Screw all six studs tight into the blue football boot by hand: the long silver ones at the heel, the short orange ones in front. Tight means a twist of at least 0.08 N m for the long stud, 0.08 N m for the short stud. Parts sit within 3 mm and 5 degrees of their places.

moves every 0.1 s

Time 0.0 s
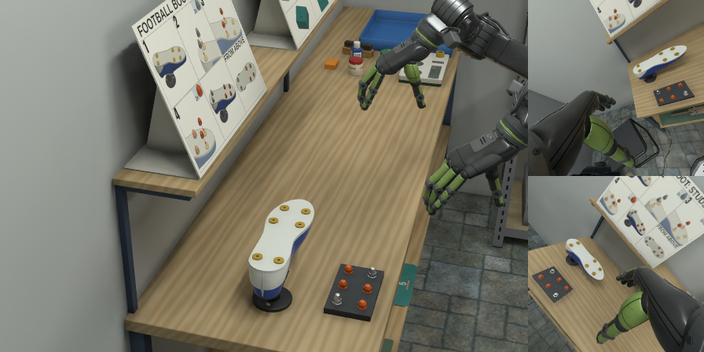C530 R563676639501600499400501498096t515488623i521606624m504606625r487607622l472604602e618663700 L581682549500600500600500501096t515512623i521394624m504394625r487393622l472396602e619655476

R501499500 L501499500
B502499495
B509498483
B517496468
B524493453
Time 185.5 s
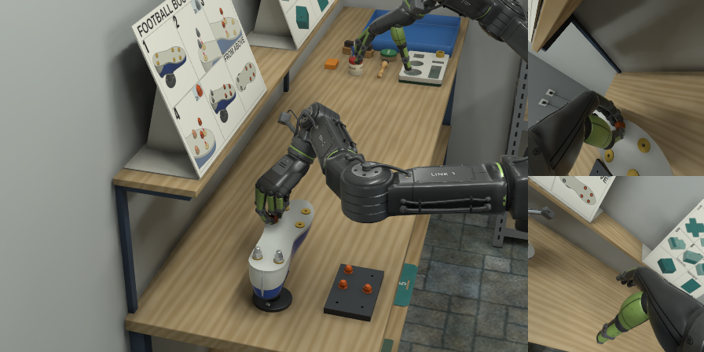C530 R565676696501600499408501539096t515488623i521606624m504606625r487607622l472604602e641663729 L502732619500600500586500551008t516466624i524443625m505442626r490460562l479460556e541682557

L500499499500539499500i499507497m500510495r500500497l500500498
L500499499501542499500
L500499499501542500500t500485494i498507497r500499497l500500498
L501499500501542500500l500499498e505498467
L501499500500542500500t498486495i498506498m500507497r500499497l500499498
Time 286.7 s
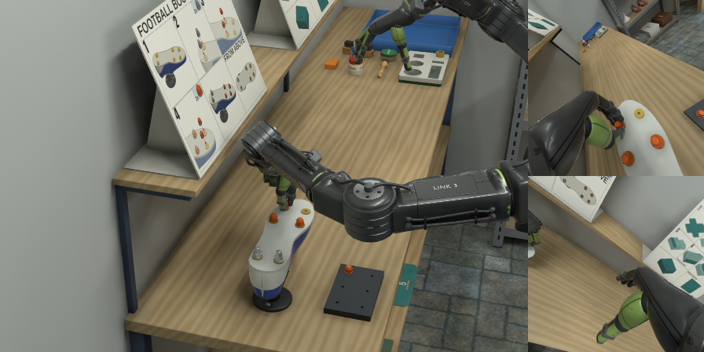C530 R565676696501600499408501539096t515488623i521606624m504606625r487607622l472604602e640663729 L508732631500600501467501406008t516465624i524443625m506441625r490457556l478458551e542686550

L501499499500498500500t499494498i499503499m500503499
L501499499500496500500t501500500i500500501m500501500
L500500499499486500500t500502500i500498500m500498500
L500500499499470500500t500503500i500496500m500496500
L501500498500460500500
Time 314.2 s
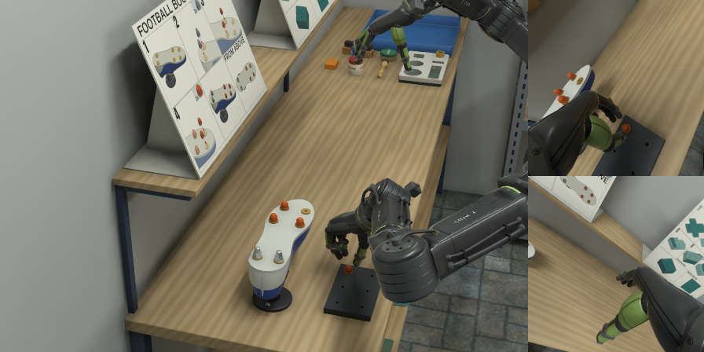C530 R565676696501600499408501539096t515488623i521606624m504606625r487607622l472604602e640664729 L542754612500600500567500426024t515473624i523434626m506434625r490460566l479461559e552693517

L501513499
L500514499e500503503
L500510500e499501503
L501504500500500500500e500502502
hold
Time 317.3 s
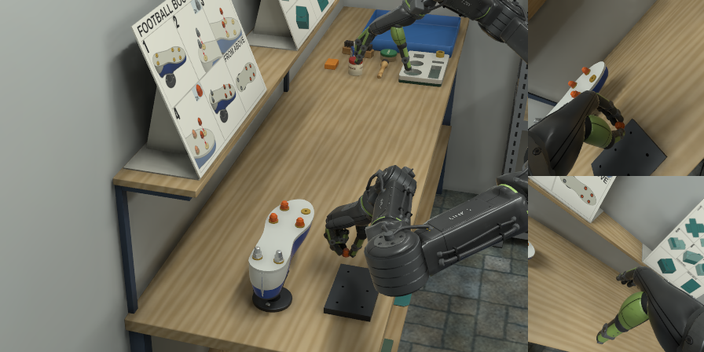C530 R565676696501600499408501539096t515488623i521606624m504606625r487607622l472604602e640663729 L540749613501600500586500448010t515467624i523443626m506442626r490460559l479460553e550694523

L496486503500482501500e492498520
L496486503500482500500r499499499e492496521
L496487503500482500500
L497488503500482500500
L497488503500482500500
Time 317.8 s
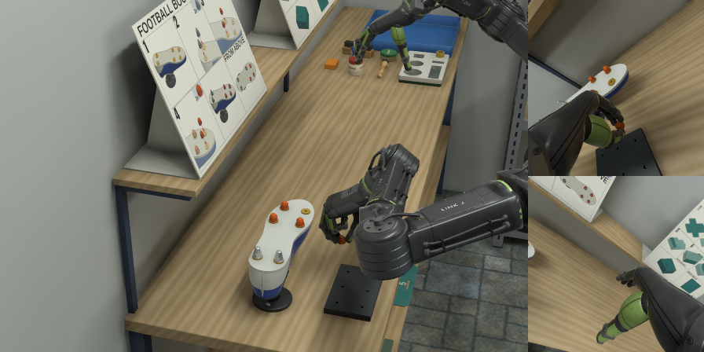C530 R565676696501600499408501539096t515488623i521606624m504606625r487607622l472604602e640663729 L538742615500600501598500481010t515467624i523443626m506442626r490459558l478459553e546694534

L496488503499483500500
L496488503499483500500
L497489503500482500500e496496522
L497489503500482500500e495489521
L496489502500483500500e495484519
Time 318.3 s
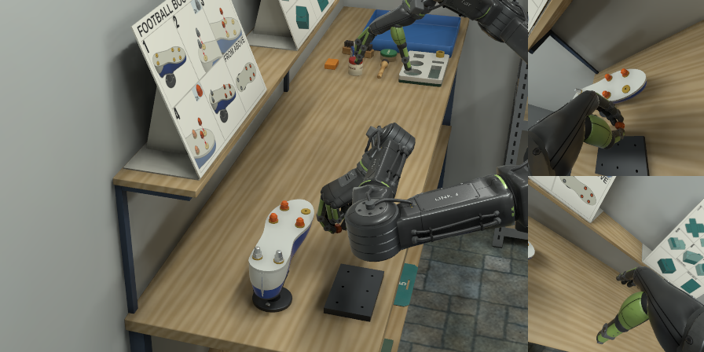C530 R565676696501600499408501539096t515488623i521606624m504606625r487607622l472604602e640663729 L535736617501600500599499514010t515467624i523443626m506442626r490459558l478459553e543692545

L496489502500483500500e496483519
L496488502500482500500e497483520
L496488503500482500500e497481518
L495489503500482500500e498480517
L495489503500482500500e499476517
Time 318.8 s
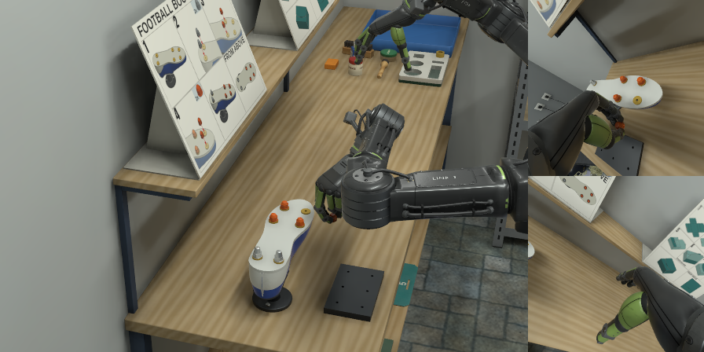C530 R565676696501600499408501539096t515488623i521606624m504606625r487607622l472604602e640664729 L533731618501600500588499547010t515467624i523443626m506442626r490459558l478459553e541682555

L495488504500483501500e500476518
Re501499500 L494489504500483500500e501478518
L493489504500482500500e502481517
Re498502500 L492490505500482500500e504483517
L490490506500482500500e504485518
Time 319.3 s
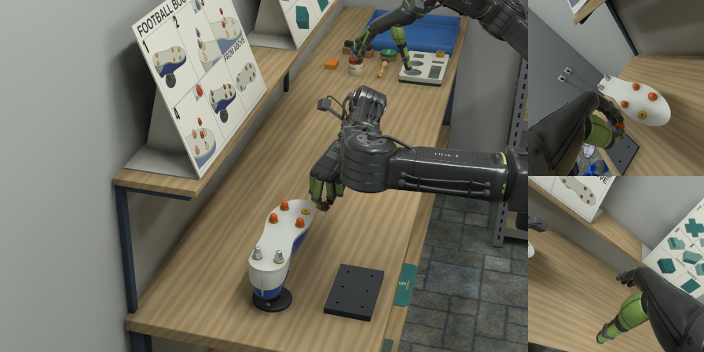C530 R565676696500600499408501539096t515488623i521606624m504606625r487607622l472604602e641663729 L528725621500600500567500574010t515467624i523443626m506442626r490459558l478459553e542670565

L489493507500483500500e505489520
L486495509500484500500e506489522
L484502511500485500500e507493524
L485507510501489500500e506497522
L490510506e504498515
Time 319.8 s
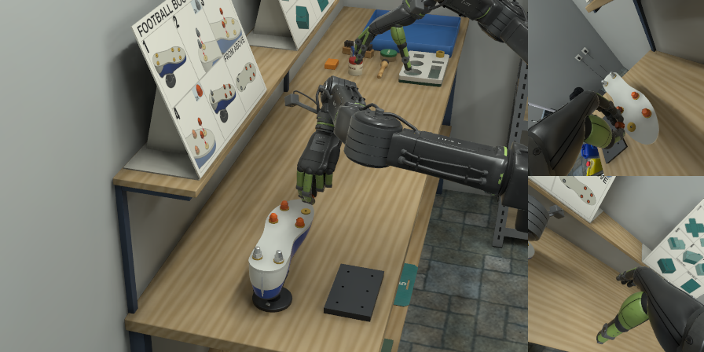C530 R565676696501600499408501539096t515488623i521606624m504606625r487607622l472604602e640663729 L521725627501600500544500590010t515467624i523443626m506442626r490459558l478459553e545665576

L496509502500499501500e503498509
L499505499e503495505
Le502495503
L501500499
hold
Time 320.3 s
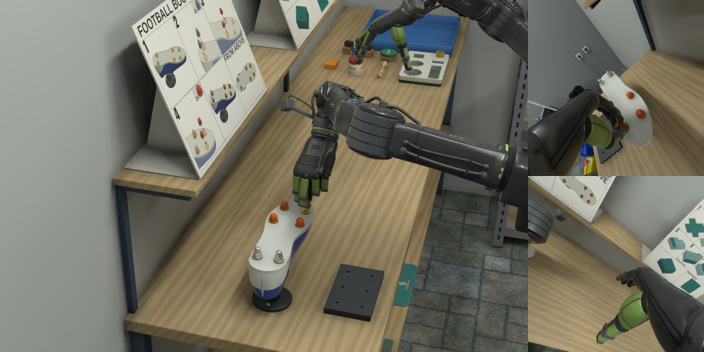C530 R565676696500600499408501539096t515488623i521606624m504606625r487607622l472604602e640663729 L519728628500600500543500590010t515467624i523443626m506442626r490459558l478459553e546663579

hold
Lt501493498i500503499m499506497r500499500
hold
hold
hold
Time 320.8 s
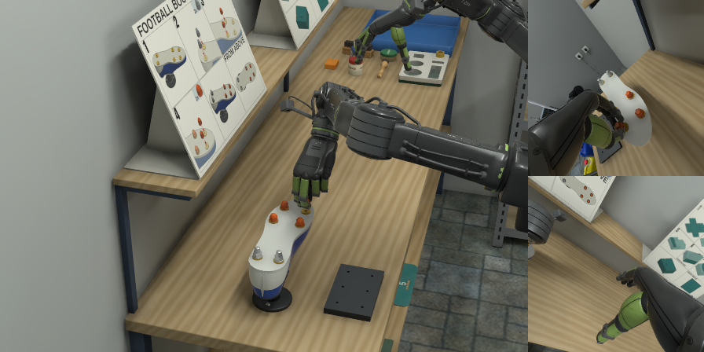C530 R565676696501600499408501539096t515488623i521606624m504606625r487607622l472604602e640663729 L519729628500600500543500590009t515467624i524443625m506442625r490458558l478459553e546663579

L500500498
hold
L500501498
L501502498
L501502498
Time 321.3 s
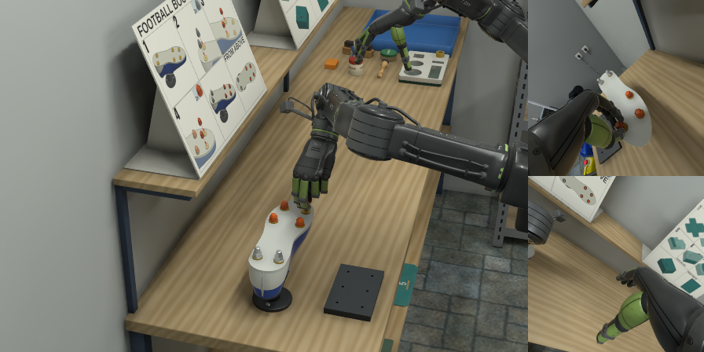C530 R565676696501600499408501539096t515488623i521606624m504606625r487607622l472604602e640663729 L519729628500600500543500590009t515467624i524443625m506442625r490458558l478459553e546664578

L501501498
L501501498
L501502498
L500502498
L500501498
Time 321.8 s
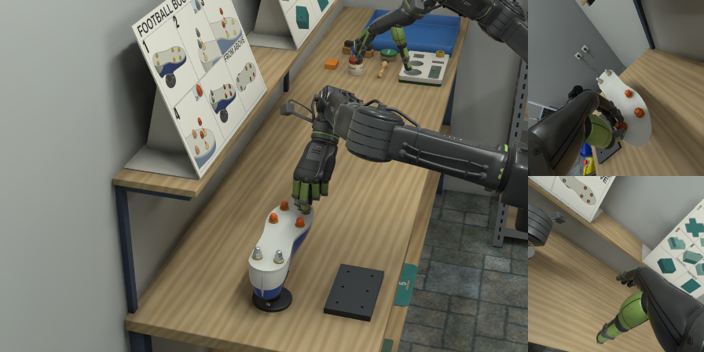C530 R565676696501600499408501539096t515488623i521606624m504606625r487607622l472604602e640663729 L519731628500600500543500590009t515468624i524443625m506443625r490458558l478459553e546664578

Lm500503499
L501500498
hold
hold
L500499499500506500500t500489497m500504498
L500500500500516500500t501485495i499505498m500506497l500500499
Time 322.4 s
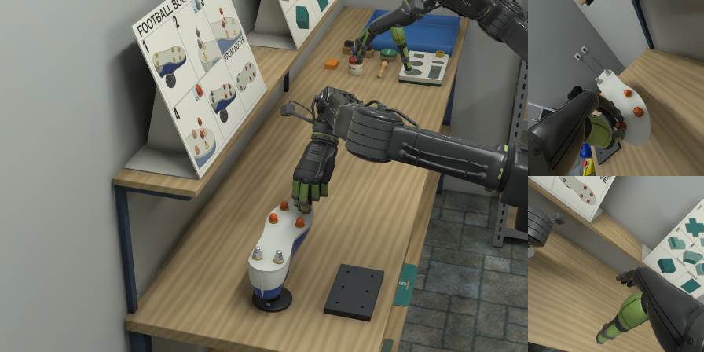C530 R565676696501600499408501539096t515488623i521606624m504606625r487607622l472604602e640663729 L519731628500600499546500589009t516468624i524443625m506443625r490458558l478459553e546664578

L500499500501532500500t501484495i499506498r500499499
L500499500501546500500m500507497l500499499e495485471
L500499500500553500500r500499498
L500499500500554500500
L500499500500554500500e497494453
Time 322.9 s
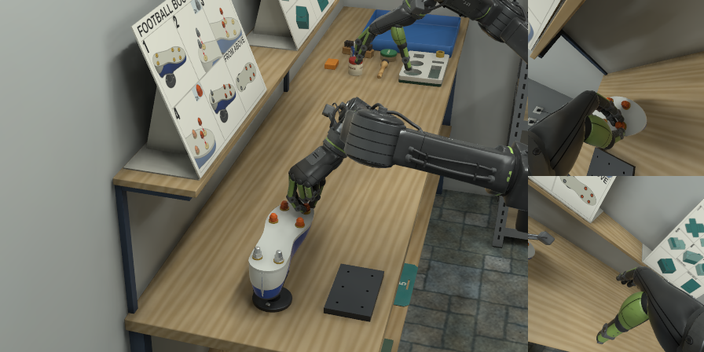C530 R565676696500600499408501539096t515488623i521606624m504606625r487607622l472604602e640663729 L519731628500600500597500526008t515467624i524444625m506442625r490457556l478458551e543659561

L501499499500554500500
L501499499500554500500
L501499499500553499500e504502458
L501499499501546499500e505497471
L501499499501538499500
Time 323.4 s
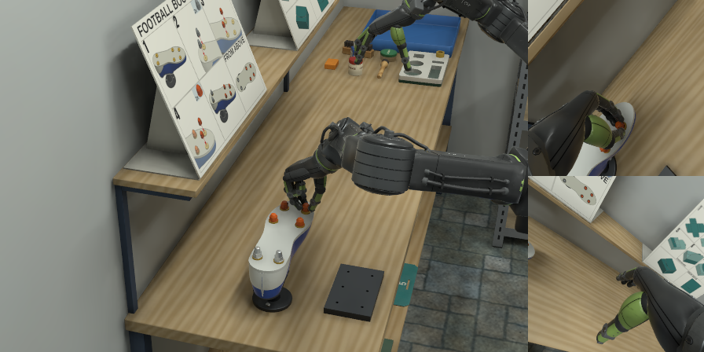C530 R565676696501600499408501539096t515488623i521606624m504606625r487607622l472604602e640664729 L519731628500600499575499434009t516467624i524444625m506442625r490457556l478458551e545658539

L501499499500534500500
L501500499500532500500
L501499499500531500500
L501499499500531500500e497524495
L501499499500532500500e495537499
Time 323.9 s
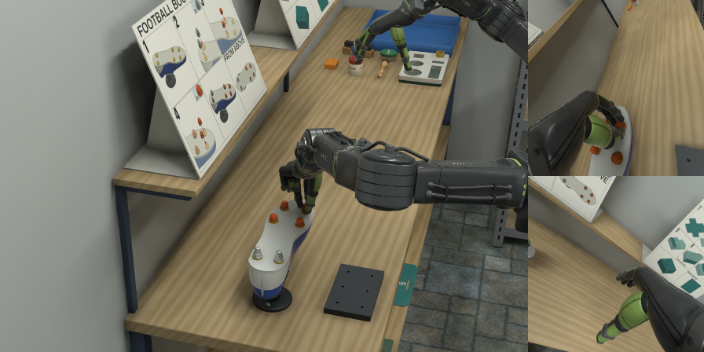C530 R565676696501600499408501539096t515488623i521606624m504606625r487607622l472604602e640663729 L519731628500600500524500403008t516466624i524444625m506442625r490457556l478458551e545664534

L501499499500535499500e494545506
L501499499500539499500e495544517
L501500499500544500500
L501500499500549500500
L501499499500541500500t500487496i498507498
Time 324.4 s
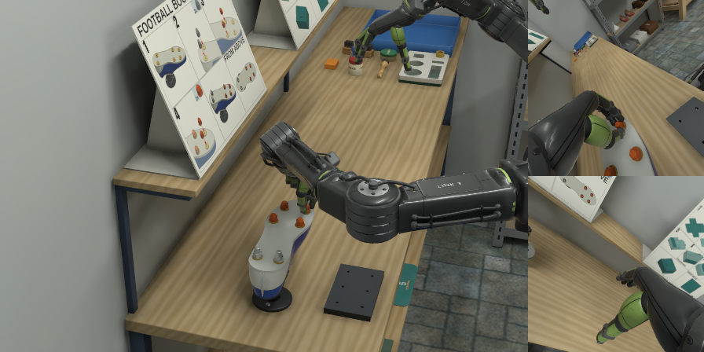C530 R565676696501600499408501539096t515488623i521606624m504606625r487607622l472604602e641663729 L519731628501600500449500414008t516466624i524443626m506442625r490457556l478458551e542682545

L502499499501521500500
hold
hold
Lt500490497i499504498m500506497l500500499
L501499499499499501500t500495499i500502500m500503499
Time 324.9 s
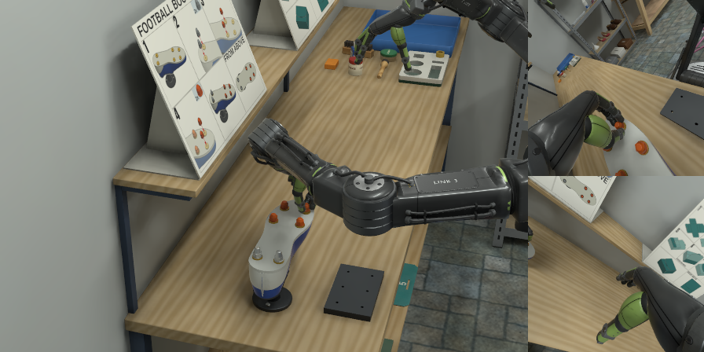C530 R565676696501600499408501539096t515488623i521606624m504606625r487607622l472604602e641663729 L519731628501600501434501425008t515466624i524444625m506442625r490457556l478458551e542683549

L500500499499497501500t501500500i500499500m500501500l500500501
L500500498500484501500t501502500i500498500m500498500l500500501
L500500498500464500500t501504500i500496500m500496500
L500500498500454500500i500496500m500496500e505492462
L500499499501456500500t500501500e505481468
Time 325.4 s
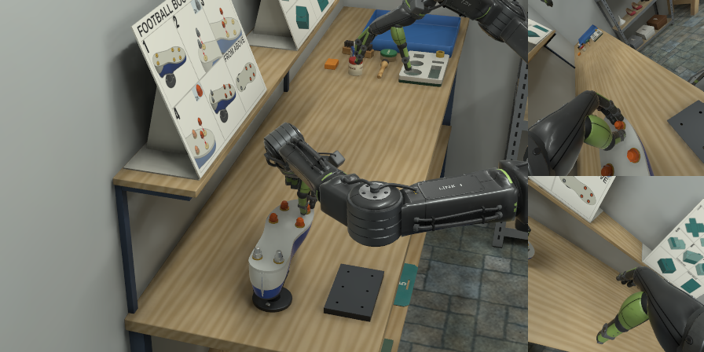C530 R565676696501600499408501539096t515488623i521606624m504606625r487607622l472604602e641663729 L519731628500600499473499404016t515470624i524440626m506438626r490457556l477458551e543681538

L501498499501459501500i500498500m500498500
L501498500500462501500m500499500
L501498501501463500500i499499500
L502500500501464500500i500498500r500502502l501501502e500499499
L502499499500462500500r500501504l501501503
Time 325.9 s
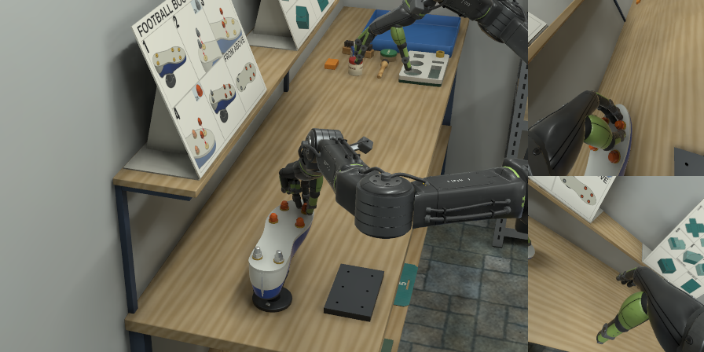C530 R565676696501600499408501539096t515488623i521606624m504606625r487607622l472604602e640663729 L520731628500600500543500410017t515470624i524438626m506437626r490457556l477458552e545673531

L500499499500459500500r500502507l501502505
L500499500500457500500l500501503
L501498501500453501500r500500504l500500503
L501499501500448501500r500500502l500500502e494500541
Re499500499 L501499500500446500500r500500502
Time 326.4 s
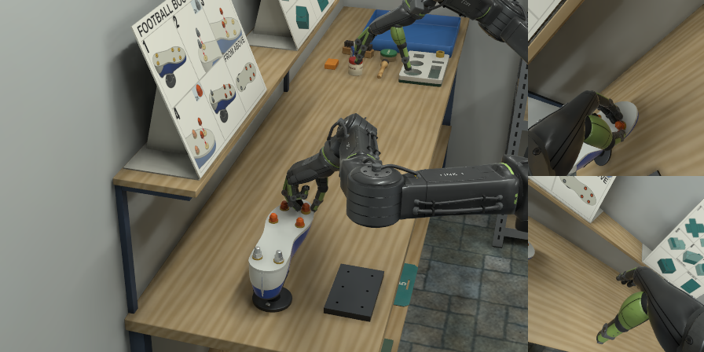C530 R565676696500600499408501539096t515488623i521606624m504606625r487607622l472604602e640664729 L519732628500600501596500474018t515470624i524436626m506437626r490459563l478460557e542674544

L500499499499445500500
L500497500499445500500r500500502l501500501e501503551
L502502499499446499500e505493550
Re498503500 L502500499499446500500r500501501e510479550
L501498499499451500500l500501501e512479544
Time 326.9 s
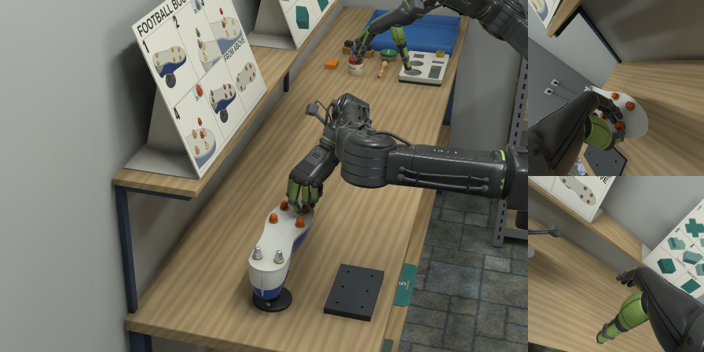C530 R565676696500600499408501539096t515488623i521606624m504606625r487607622l472604602e641663730 L519732628500600500573500569018t515470624i524436626m506437626r490459566l479460559e543670570

L502498498500471500500
L501496498500490500500
hold
Ll501500500
hold
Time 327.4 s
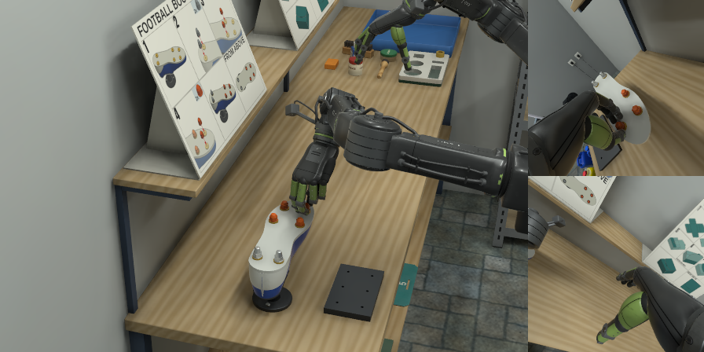C530 R565676696501600499408501539096t515488623i521606624m504606625r487607622l472604602e640664729 L519731628500600500552500585018t515470624i524436626m506437626r490460566l478461559e545667576

Lt500499500i500502500m500502500
Lt500495500i500506500m500505500
L501500499500501500500
L500500499500503500500t500498499i499502499m500502499
L500499499500504500500t500494498i499503498m500504498r500500499l500500499
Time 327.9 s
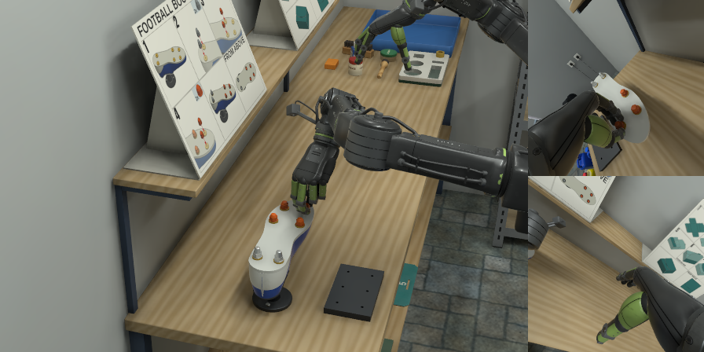C530 R565676696501600499408501539096t515488623i521606624m504606625r487607622l472604602e640664729 L519732628500600500554500584011t515467625i524441626m506440626r490460566l479461559e545667576

L500499499501511500500t501489496i499505498m500506497r500500497l500500497
L500499499501523500500t501486496i499506498m500507497
L500498499500535500500r500500497e496488478
L500498499500544501500r500500497l501499498
L500498499500548501500t500490497i499504499m500505498l501499498
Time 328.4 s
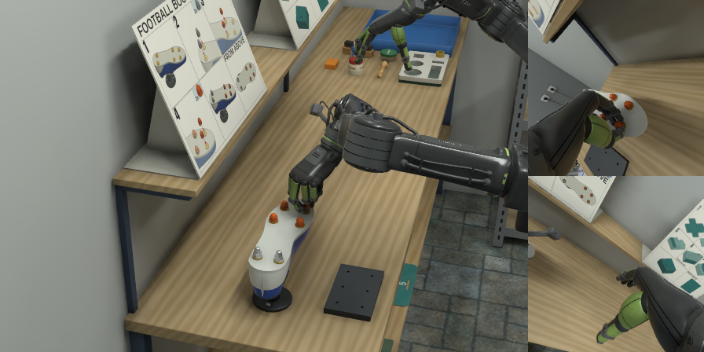C530 R565676696500600499408501539096t515488623i521606624m504606625r487607622l472604602e640663729 L519732628500600500588500547008t516465624i523443625m506441625r490460562l479461556e543663566

L500498499500549500500t500488496m500506498r500500497l501499498e497494458
L500498499500549500500r500500497l500500498
L500498499501549500500e501500455
L500499499501549499500m500506497r500499497l500500498
L500499499500548499500e505501463
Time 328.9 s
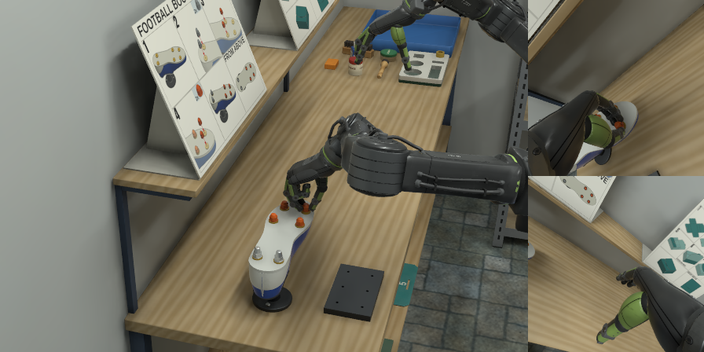C530 R565676696501600499408501539096t515488623i521606624m504606625r487607622l472604602e640663729 L520732628500600499590499457008t516465624i523443625m506442625r490460558l479460553e543662542

L500499499500544500500e505497476
L500499499501538500500r500499499l500499499
L500499499501534499500
L500499499501532499500
L500498500501532500500i499505498r499499499l500499499
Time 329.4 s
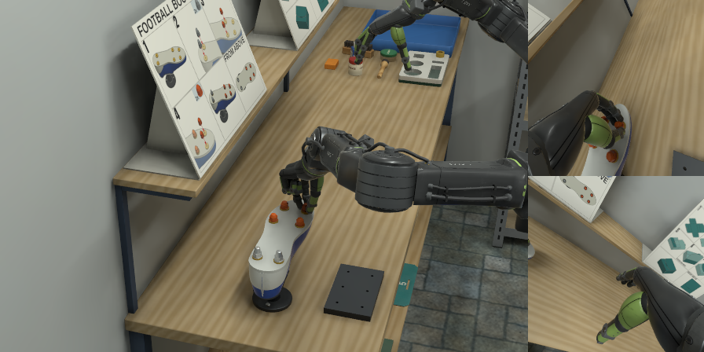C530 R565676696501600499408501539096t515488623i521606624m504606625r487607622l472604602e640663729 L520732628501600500539500408008t516465624i523443625m506442625r490459557l478459551e545663533

L500498500500532500500e497528499
L500499500500533500500e495541505
L500499499500539500500e496541513
L500499499500544500500
L500499500500547499500t498488496r500499500
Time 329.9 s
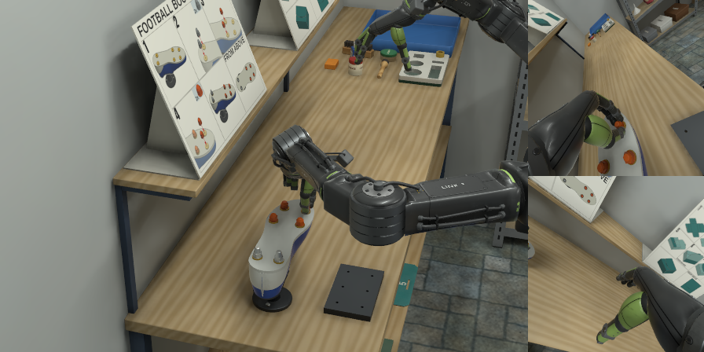C530 R565676696501600499408501539096t515488623i521606624m504606625r487607622l472604602e640664729 L519731628500600500471500404008t517465624i523442625m507442625r490458556l478458551e543680538

L501499500500545499500
L501499500500528500500
hold
hold
hold
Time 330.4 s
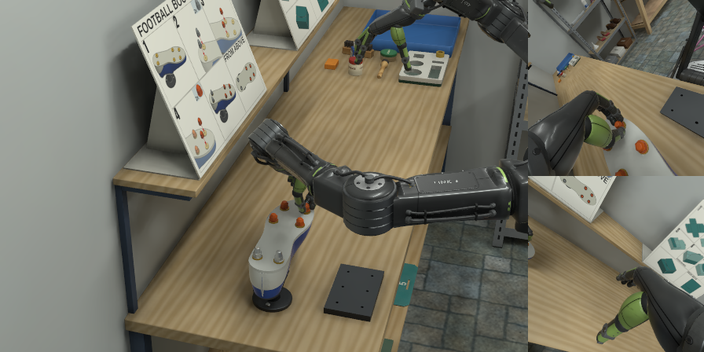C530 R565676696501600499408501539096t515488623i521606624m504606625r487607622l472604602e640664729 L519731628500600501434501425008t517465624i523442625m507442625r490457556l478458551e542683549

L501499499499498500500t498491497i500503499m500504498
L501499499499492500500t499498500i500501500m500501500
L501499499499475500500t500501500i500499500m500499500
L501499499500458500500t500503500i500496500m500497500e504492463
L501499499501455500500e505485465
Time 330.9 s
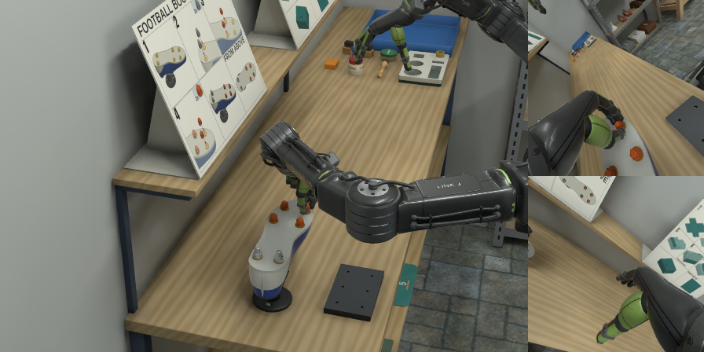C530 R565676696501600499408501539096t515488623i521606624m504606625r487607622l472604602e640664729 L519731628500600499465499406012t516467624i524441625m507440625r490457556l478458551e542681540

L501499499501458500500t501502500
Re500500500 L501499500501461500500t500501500e504480483
L501500500501464500500i500499500m500499500r500501502l500501502
L501498500500465500500t499501500m500498500r500501504l500501503
L502498500500465500500e500482505
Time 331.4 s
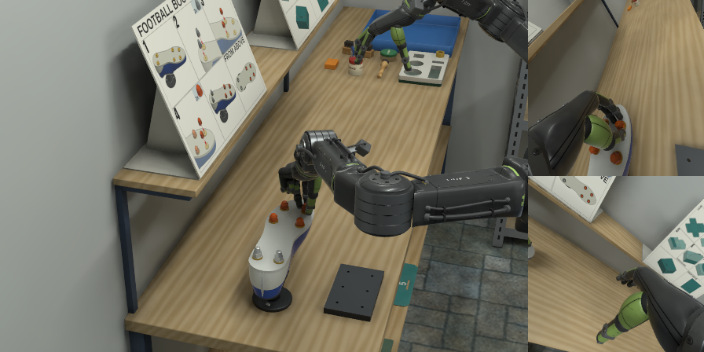C530 R565676696501600499408501539096t515488623i521606624m504606625r487607622l472604602e641663729 L519732628500600500536500407016t516469624i524438625m507437625r490458558l478459552e545671532

L502499500500464500500r500500503l500500503
L501498500500463500500i500499500r500500503l501502505
L500498500500459500500r500499503
L500499500500453500500r500500502e494499531
L500499500500449501500t499501500r500500502l500500502
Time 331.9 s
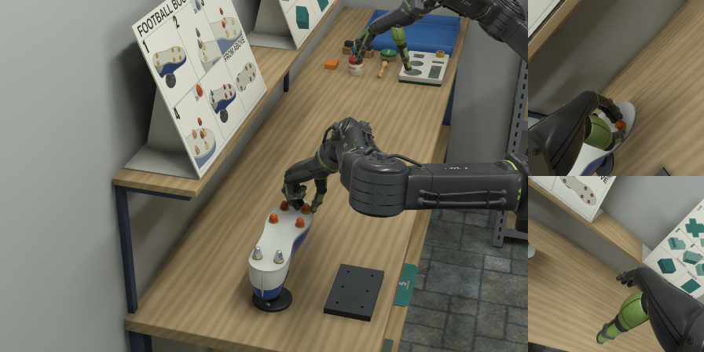C530 R565676696501600499408501539096t515488623i521606624m504606625r487607622l472604602e641663729 L519732628501600500590499456018t516469624i524437625m507436625r490458563l478461558e543668541

L500499500500447501500e496500546
L501500500500446500500r500500502
L501499500500447500500r500501501l501500501e502503550
L502499499499447499500r500501501e505503549
L502499498499447499500r500501501e509493549
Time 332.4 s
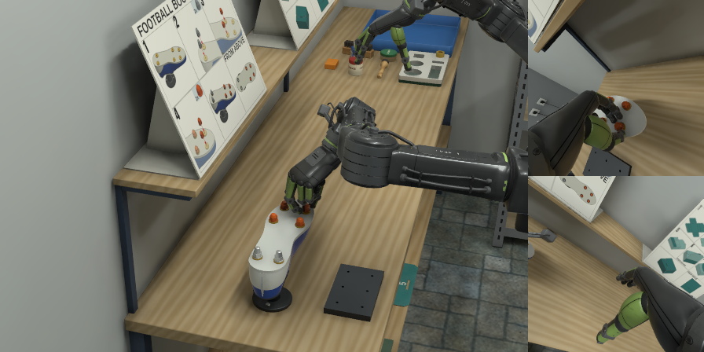C530 R565676696501600499408501539096t515488623i521606624m504606625r487607622l472604602e640663729 L519732628500600501586500552019t515470624i524437625m507436625r490459565l479461560e542669565

L502499499499457499500e510490538
L501498499500478500500r500501501
L501499498500494500500
L501499498
hold
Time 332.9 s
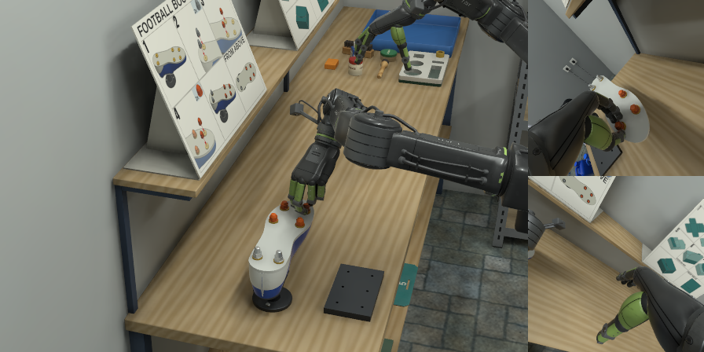C530 R565676696501600499408501539096t515488623i521606624m504606625r487607622l472604602e640663729 L519732628500600500559500581019t515470624i524437625m507436625r490460566l479461560e545666575

Lt500496500i500504500m500505500
L501500499500501500500
L501500499500502500500t500496500m500505500
L500499498500503500500m499500500
L500499498500509500500t500496499i499501500m499502499r500500499l500500499
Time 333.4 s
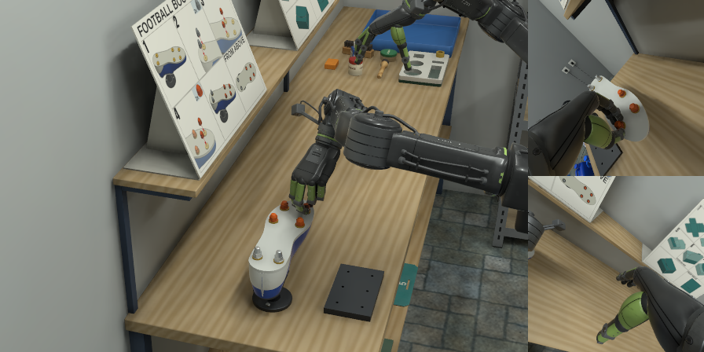C530 R565676696501600499408501539096t515488623i521606624m504606625r487607622l472604602e640663729 L519732628500600500561500579012t515467624i524441625m507440626r490460566l479461560e545666575

L500499499500521500500t501492497i499503499m499504498r500500497l500500497
L500499499501533500500t500493498i499502499l501500497
L500498498501542500500t500495499r500500497e495490467
L500498498500546500500t500494499i500502500r500500497l501500497
L500499499500548500500t500491498m500503499e498493460
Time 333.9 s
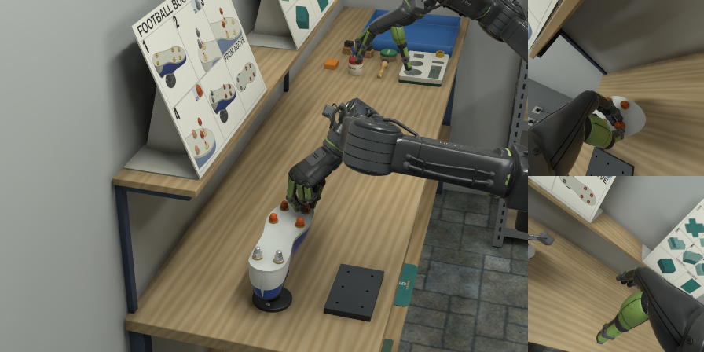C530 R565676696500600499408501539096t515488623i521606624m504606625r487607622l472604602e640663729 L519732628500600500596500527010t516467624i523441625m506442625r490460562l479461556e543662560

L501499499500548500500t499490497i500503499m500504499r500500497
L501499498500548500500t499488496i499503499r500499497l500500498
L500499498500548500500t499487496i499504498m500505498l500500498e503502459
L500499499501547500500i499505498m500506497r500499498l500499498
L500499499501544499500r500499498l500499498e505498474
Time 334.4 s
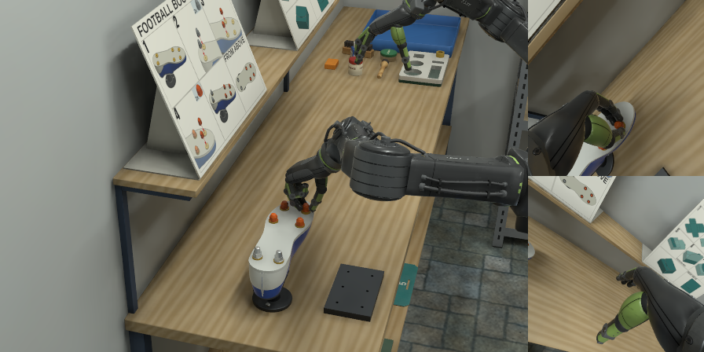C530 R565676696500600499408501539096t515488623i521606624m504606625r487607622l472604602e640663729 L520732628500600499580500441009t516466624i523442624m506442625r490459558l479461553e544662539

L500499499500538499500m500506498
L499499499501533500500l500499499e502500491
L499499499501531500500r499499499l500499499
L499499499500531500500
L499499500500531499500e496531499
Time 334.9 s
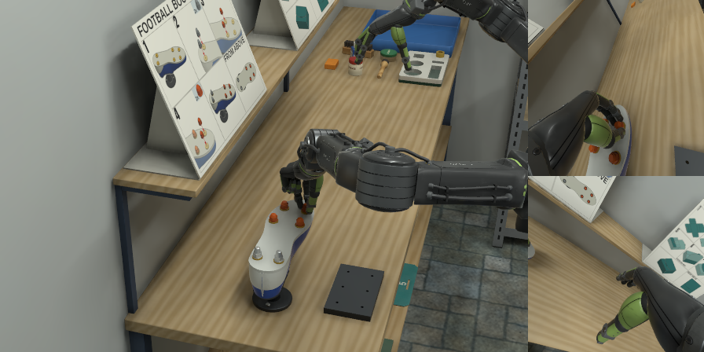C530 R565676696500600499408501539096t515488623i521606624m504606625r487607622l472604602e640663729 L520732628500600499528499404009t516466624i523442624m506442625r490458556l478459551e545664534

L499499500500532499500e495543503
L499499499500538499500e496545512
L499500499500544499500t498487495i499504499m500505498r500499499l500499500
L500500499500547499500
L500500500500544499500
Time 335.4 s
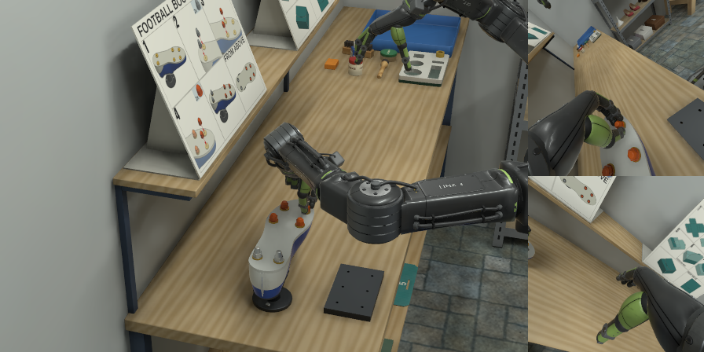C530 R565676696501600499408501539096t515488623i521606624m504606625r487607622l472604602e640663729 L519731628499600500455499411009t517465624i523441625m506442625r490457556l478458551e542681543

L501499500500528499500
L501499500500510499500t496488496i499506498
hold
hold
L501500500500498500500t498491497i500504499m500504498
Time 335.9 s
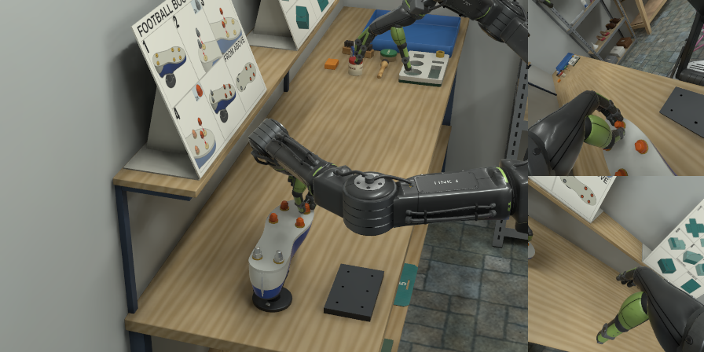C530 R565676696501600499408501539096t515488623i521606624m504606625r487607622l472604602e640663729 L519731628500600501434500425009t516466624i523441625m506442625r490457556l478458551e542683550

L501500500499492500500t500497499i500501499m500501499
L500500500499475500500t501501500i500498500m500499500e502497478
L500499500500459500500t501503500i500496500m500497500
L501499499501456500500e505490465
L502499499501458500500m500498500e504480474
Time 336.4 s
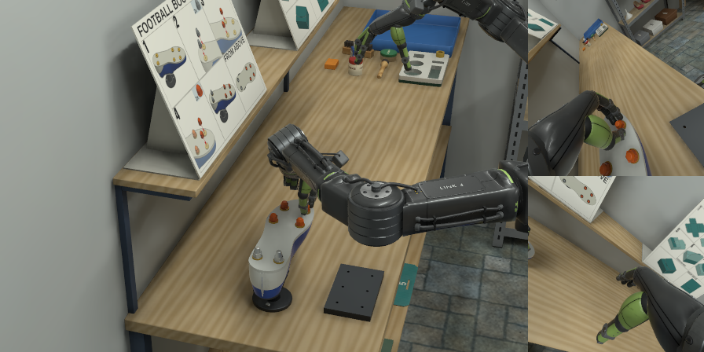C530 R565676696501600499408501539096t515488623i521606624m504606625r487607622l472604602e641663729 L519732628500600500479500402014t517468624i524438625m506439625r490457556l478458551e543680537

L502498500501461500500
L502498500501464499500m500498500r500500501
L501499500501466500500t499501500r500501502l500500503e502483496
L501499500500466500500i500499500r500502506l501502505
L502498500500465500500r500501504l501503506e499486508
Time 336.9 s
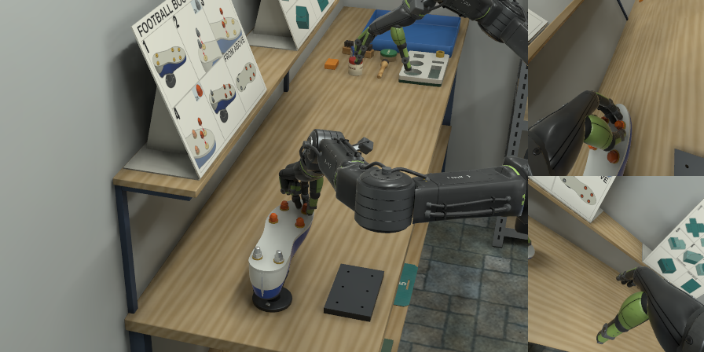C530 R565676696501600499408501539096t515488623i521606624m504606625r487607622l472604602e640664729 L519732628500600500545500411017t516469624i524438625m506437625r490458558l478458553e545670532

L501498500500464500500r500501506l501502503
L500499500500460500500i500499501r500501505l500500502
L500500500500453500500l500500502
L500499501500450500500r500500502e494499539
L501498501500450500500r500500501
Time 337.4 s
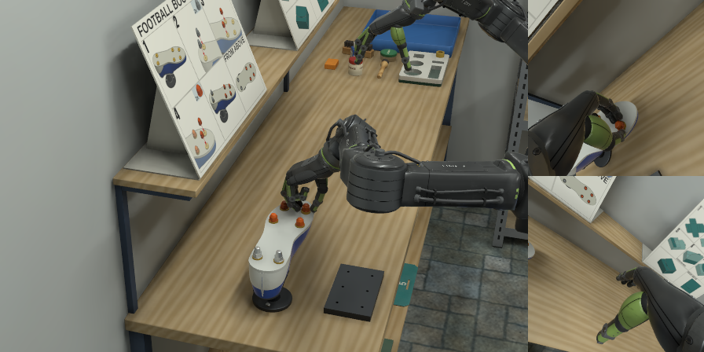C530 R565676696501600499408501539096t515488623i521606624m504606625r487607622l472604602e640663729 L519732628501600500596499471018t516470624i524436626m506437625r490460565l478460558e542668544

L501499500500449500500l501500501e498501546
L502500499500449500500
L501500499499449500500e503507545
L502500499499450499500e507497545
L502500499499450499500e511489545
